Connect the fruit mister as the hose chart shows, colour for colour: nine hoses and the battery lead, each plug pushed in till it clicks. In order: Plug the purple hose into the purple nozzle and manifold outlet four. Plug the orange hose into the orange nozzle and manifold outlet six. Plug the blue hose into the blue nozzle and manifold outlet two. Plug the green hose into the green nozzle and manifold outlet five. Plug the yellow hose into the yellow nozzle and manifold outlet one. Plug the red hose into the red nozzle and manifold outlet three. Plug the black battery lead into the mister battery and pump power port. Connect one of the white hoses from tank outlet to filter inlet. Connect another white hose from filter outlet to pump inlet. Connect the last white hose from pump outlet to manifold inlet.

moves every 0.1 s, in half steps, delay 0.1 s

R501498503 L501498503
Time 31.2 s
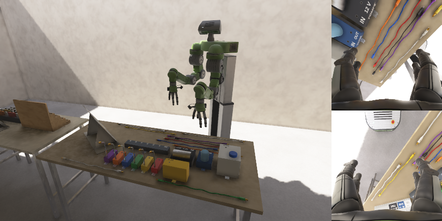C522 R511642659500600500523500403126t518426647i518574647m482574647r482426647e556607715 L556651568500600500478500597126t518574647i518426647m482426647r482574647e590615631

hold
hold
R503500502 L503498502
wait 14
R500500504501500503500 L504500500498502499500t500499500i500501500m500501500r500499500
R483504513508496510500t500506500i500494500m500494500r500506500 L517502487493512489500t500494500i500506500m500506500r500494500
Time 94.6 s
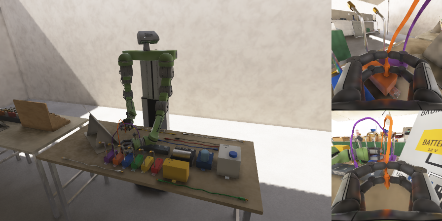C522 R408677598493505400400500507000t519492629i518506630m482512629r482488629e394646729 L410685537408508462462498592000t519509630i518494629m482488629r482512629e485642624

L501536510502500497500
hold
hold
hold
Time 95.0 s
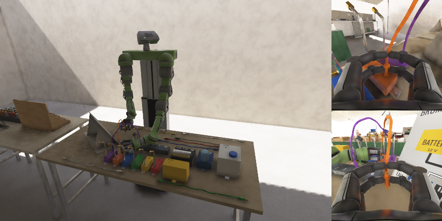C522 R408677598493504400400500507000t519492629i518506630m482512629r482488629e394646729 L410685537408508462462500592000t519509630i518494629m482488629r482512629e485642624

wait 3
L502536508501502498500
L502538508500502496500
L501540510
L501540510504500500500
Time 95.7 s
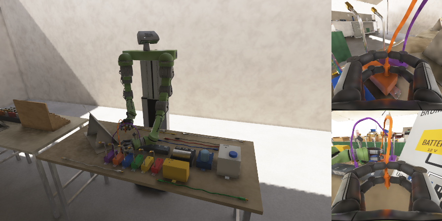C522 R408677599493504400400500507000t519492629i518506630m482512629r482488629e394646729 L410685537408509463463502593000t519509630i518494629m482488629r482512629e485642624

L502540508508500502500
L504540509510500503500
hold
L499534509503500499500i500526479
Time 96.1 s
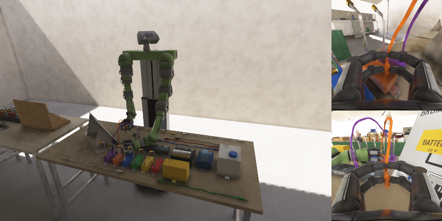C522 R408677598493505400400500507000t519492629i518506630m482512629r482488629e394646729 L410686537408508462462499593000t519509630i518494629m482488629r482512629e485642623

L501536510500502496500
hold
L501538510
hold
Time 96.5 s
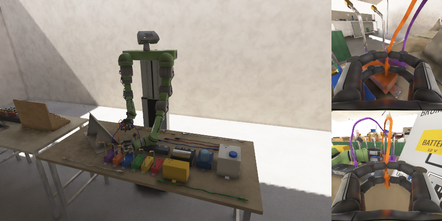C522 R408677599493504400400500507000t519492629i518506630m482512629r482488629e394646729 L410686537408508463463501593000t519509630i518494629m482488629r482512629e485642623

L501540510
L503540511
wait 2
L502534513505500496500t499482487
L503528511507500492500t499487491i500519486m500520487r500480487
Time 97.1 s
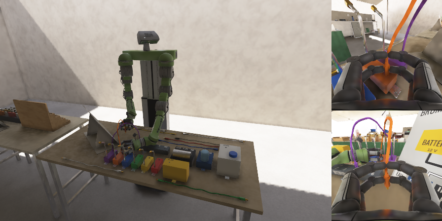C522 R408677598493504400400500507000t519493628i518506630m482512629r482488629e394646729 L411686537408509463463501593000t519509630i518494629m482488629r482512629e485642624

Rr500528480 L501528510t500499497i500503496m500507496r500493496
L503524511t500507501i500491501m500497501r500503501
L511508513t500508501i500489501m500495501r500505501
L519484514t500507502i500488502m500496501
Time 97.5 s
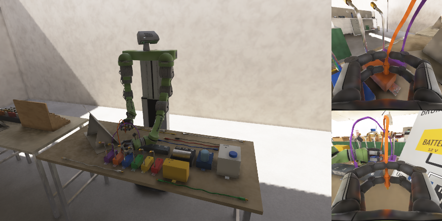C522 R408677598493505400400500507000t519493628i518506630m482512629r482489629e394646729 L412688538408513463463499593011t518514630i518488630m482484631r482514630e486643626

L535450516t500503501i500492501m500498500
L553442525i500498500m500499500
L574458533t500499500i500501500m500501500
L589480535m500501500
